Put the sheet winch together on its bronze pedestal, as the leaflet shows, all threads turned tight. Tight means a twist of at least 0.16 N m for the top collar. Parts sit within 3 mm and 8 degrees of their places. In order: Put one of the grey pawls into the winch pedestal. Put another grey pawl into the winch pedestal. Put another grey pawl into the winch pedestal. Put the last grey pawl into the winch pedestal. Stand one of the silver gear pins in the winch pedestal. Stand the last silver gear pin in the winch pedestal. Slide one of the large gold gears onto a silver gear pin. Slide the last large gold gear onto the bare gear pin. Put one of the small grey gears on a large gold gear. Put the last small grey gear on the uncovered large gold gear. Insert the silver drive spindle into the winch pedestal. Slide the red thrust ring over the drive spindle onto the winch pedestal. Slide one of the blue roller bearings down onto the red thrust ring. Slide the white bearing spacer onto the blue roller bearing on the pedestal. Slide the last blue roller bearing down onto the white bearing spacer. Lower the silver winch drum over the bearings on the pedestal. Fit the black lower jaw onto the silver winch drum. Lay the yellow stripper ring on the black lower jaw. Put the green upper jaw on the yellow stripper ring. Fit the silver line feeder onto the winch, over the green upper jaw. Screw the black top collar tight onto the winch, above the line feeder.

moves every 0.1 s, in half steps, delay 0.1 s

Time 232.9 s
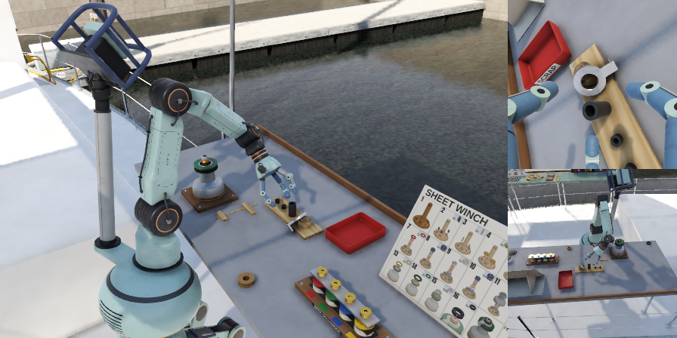C530 R516716574548572450437568537084t500450647i543525647m457525646e430615564

R545526470484488497500
R532520479490494498500
R516512490494496499500
hold
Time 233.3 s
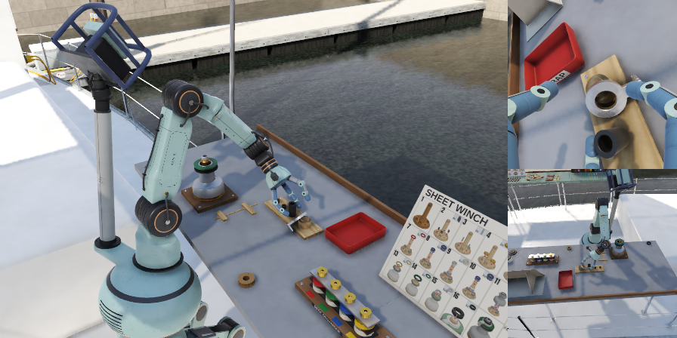C530 R525720569553566446436572526084t500450647i543525647m457525646e438618569

hold
hold
R507512490502502505500
R514522480502504510500
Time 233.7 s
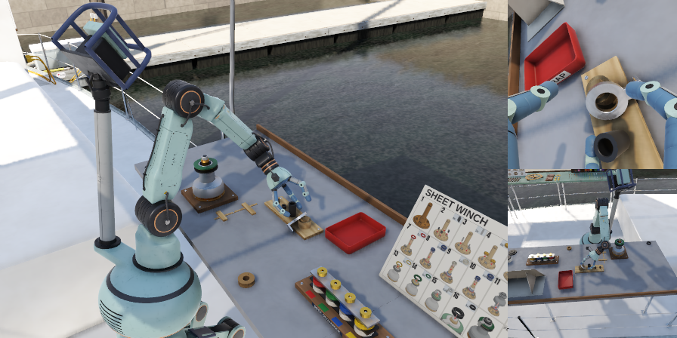C530 R525721568553566446435572524084t500450647i543525647m457525646e439619569

R516524479
R514520484
hold
R501502498502500501500
